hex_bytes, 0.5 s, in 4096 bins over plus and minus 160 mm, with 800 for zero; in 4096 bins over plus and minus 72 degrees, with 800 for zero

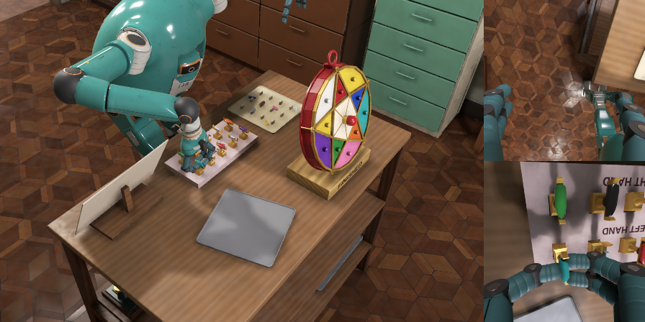R -108 1038 1083, 11 99 13, 62 -17 77, 4, tips 0 -11 129, 12 10 130, -12 9 131. L 210 879 1766, 1 100 -1, -50 0 -87, 126, tips 0 75 145, 12 -74 147, -12 -74 147. Base. Camera 1090, 1 68 73, 100 -2 0

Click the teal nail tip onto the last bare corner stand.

7FC8087D5800800800FFF8008008008008008008007E97F4800800800800800800000800800800800800800800800800800800800
